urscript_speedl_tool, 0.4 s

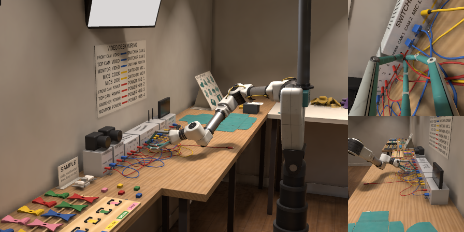R -133 680 2259, -85 39 36, 35 92 -16, 7, tips 0 -15 200, 6 2 199, -6 3 199. Base. Camera 717, 0 22 98, 100 0 0

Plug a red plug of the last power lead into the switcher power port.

speedl(in_tool([0.002, -0.006, 0.003, 0.00, 0.00, 0.00]), a=5)
rq_move(255)
set_thumb([0.000, 0.000, 0.000])
set_index([0.000, 0.000, 0.000])
set_middle([0.000, 0.000, 0.000])
set_base([0.000, 0.000, 0.000])
